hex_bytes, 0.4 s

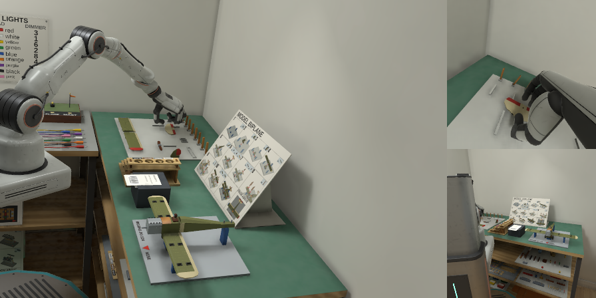R -143 760 2065, 1 97 23, 97 -7 24, 23, tips 24 35 156, 24 97 156, 9 62 105, -14 57 94, -30 56 84. Base. Camera 793, 6 38 92, 99 -16 0

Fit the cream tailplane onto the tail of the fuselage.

79283A7F87F860C832D0B8018007F1800800800800800800800800800800800800800800800
